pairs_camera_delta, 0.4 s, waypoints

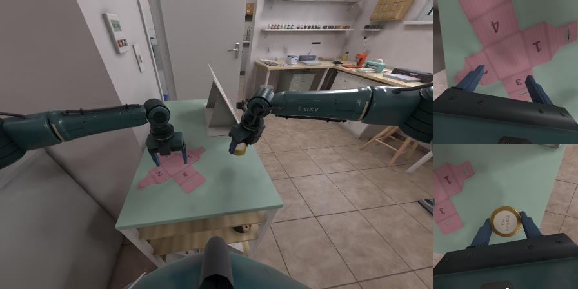R 84 11 551, -17 58 79, 84 -34 42, 58. L -169 64 545, 0 74 67, 99 -9 10, 90. Base. Head 0 39. Camera 439, 0 -78 -63

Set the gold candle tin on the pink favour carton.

R: position x=+0 y=+0 z=+0 grip=-8 | L: position x=-10 y=+5 z=-6 rotation rx=-0.5 ry=-11.4 rz=-10.5 | base forward=+0 left=+0 turn_left=+0.0 | head pan=+0.1 tilt=+0.0
